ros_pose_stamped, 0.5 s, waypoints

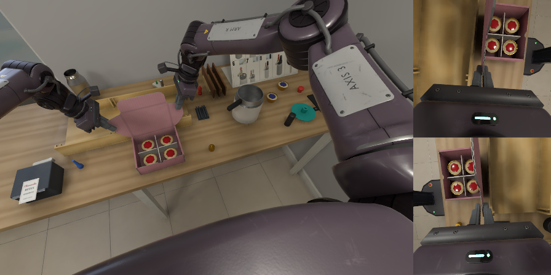R 635 -71 1046, -1 37 -93, 100 2 0, 7. L 630 186 1014, 1 -42 -91, -100 -1 0, 2. Base. Head -18 56. Camera 126 -21 1568, 53 -17 -83, -31 -95 0
right_pose: {position: {x: 0.6346, y: -0.0706, z: 1.0457}, orientation: {x: -0.688, y: -0.700, z: -0.134, w: 0.136}}
right_gripper: {position: 0.0073}
left_pose: {position: {x: 0.6302, y: 0.1862, z: 1.0141}, orientation: {x: 0.695, y: -0.686, z: 0.154, w: 0.150}}
left_gripper: {position: 0.0024}
base: {forward: 0.0000, left: 0.0000, turn_left: 0.000}
head: {pan: -0.315, tilt: 0.979}

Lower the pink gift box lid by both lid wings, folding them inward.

right_pose: {position: {x: 0.6339, y: -0.0711, z: 1.0461}, orientation: {x: -0.688, y: -0.701, z: -0.134, w: 0.134}}
right_gripper: {position: 0.0000}
left_pose: {position: {x: 0.6293, y: 0.1859, z: 1.0142}, orientation: {x: 0.695, y: -0.686, z: 0.154, w: 0.150}}
left_gripper: {position: 0.0000}
base: {forward: 0.0002, left: 0.0000, turn_left: 0.000}
